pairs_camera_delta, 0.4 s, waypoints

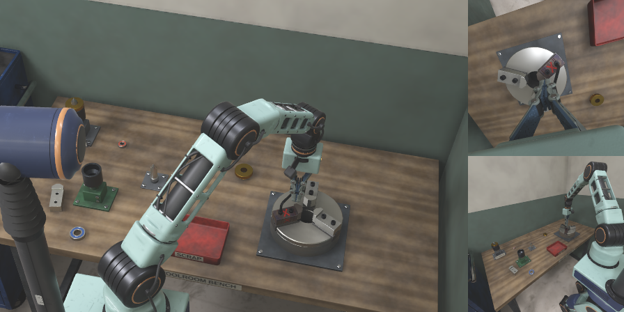R 171 104 1897, -3 69 72, -98 -17 12, 0. Base. Camera 1592, 3 -69 -72

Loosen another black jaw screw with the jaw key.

position x=-32 y=+0 z=-24 rotation rx=-0.2 ry=+14.4 rz=+15.0 grip=+26 | base forward=+0 left=+0 turn_left=+0.0
